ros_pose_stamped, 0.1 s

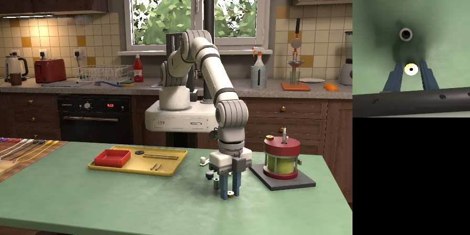R 718 267 12, 0 0 -100, -63 77 0, 30. Base. Camera 1568 271 438, -96 -17 -24, -17 99 -2
pose: {position: {x: 0.7178, y: 0.2674, z: 0.0123}, orientation: {x: 0.337, y: -0.941, z: 0.001, w: 0.001}}
gripper: {position: 0.0303}
base: {forward: 0.0000, left: 0.0000, turn_left: 0.000}

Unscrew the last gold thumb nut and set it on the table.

pose: {position: {x: 0.7156, y: 0.2691, z: 0.0369}, orientation: {x: 0.287, y: -0.958, z: 0.001, w: 0.002}}
base: {forward: 0.0001, left: 0.0000, turn_left: 0.000}
